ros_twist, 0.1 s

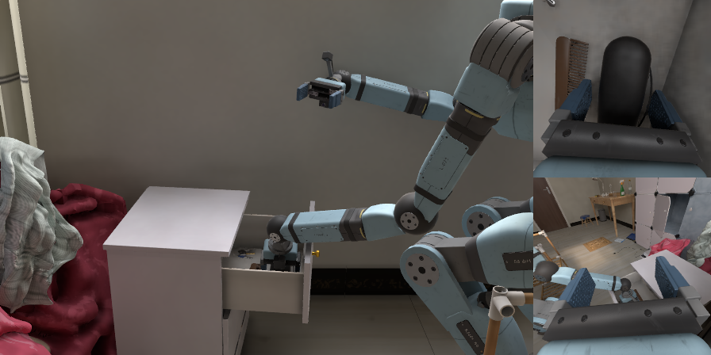R 634 166 513, -23 97 -7, 97 23 9, 94. L 604 337 25, 22 -26 -94, -78 -63 0, 86. Camera -443 1476 916, 65 -67 -36, -72 -70 1

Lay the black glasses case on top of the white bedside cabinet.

right_twist: {linear: {x: 0.000, y: 0.000, z: 0.000}, angular: {x: 0.00, y: 0.00, z: 0.00}}
right_gripper: {position: 0.094}
left_twist: {linear: {x: -0.002, y: -0.003, z: 0.001}, angular: {x: 0.00, y: 0.00, z: 0.00}}
left_gripper: {position: 0.046}
